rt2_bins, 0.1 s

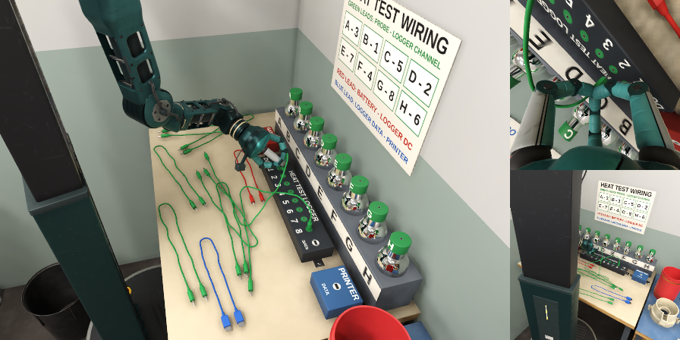R 453 -62 91, 63 -43 -65, 24 90 -36, 0, tips 0 -10 138, 4 2 134, -9 5 138. Base. Camera -55 -745 797, 39 65 -65, 86 -51 1

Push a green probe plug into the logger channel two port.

0 128 128 126 126 129 128 246 128 128 128 128 128 128 128 128 128 128 128 128
